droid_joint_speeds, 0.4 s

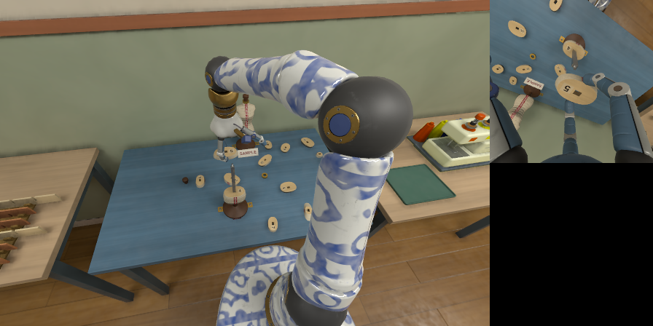R joints 24 19 50 96 -17 71 -59, 481 118 332, 3 -1 -100, 1 100 -1, 100, tips 0 -111 127, 28 13 149, -30 13 149. Torso joints 541. Base. Camera 17 139 802, 65 -10 -76, -15 -99 0

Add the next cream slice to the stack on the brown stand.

[0.10, -0.09, 0.03, 0.12, 0.07, -0.08, -0.09, 0.40, 0.000, 0.000, 0.000, 0.000, 0.000, 0.000, 0.000, 0.000, 0.000, 0.000, 0.000, 0.000, 0.000]
